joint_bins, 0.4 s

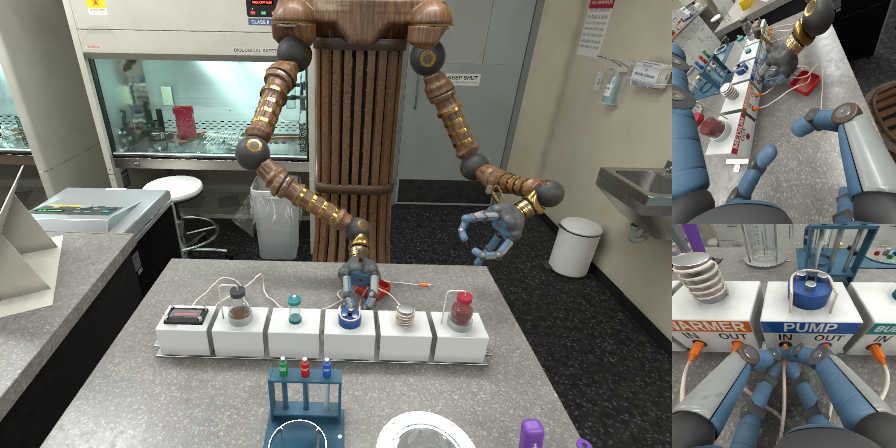R joints 21 57 -120 84 -11 -67 -114, 771 11 47, 86 3 -50, -33 -72 -61, 4, tips 0 -9 178, 11 2 178, -1 14 178, -13 1 179. L joints 82 28 -66 93 84 -94 35, 614 329 193, 22 -82 -53, -85 -43 30, 35, tips 0 27 163, 146 0 157, 0 -27 163, -146 0 158. Torso joints 490. Base. Camera 1660 -47 812, -88 -2 -47, -3 100 2

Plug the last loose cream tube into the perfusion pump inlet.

126 129 130 123 130 132 128 0 128 128 128 128 128 128 128 128 128 128 128 128 127 128 128 127 128 128 128 46 128 128 128 128 128 128 128 128 128 128 128 128 128 128 128 128
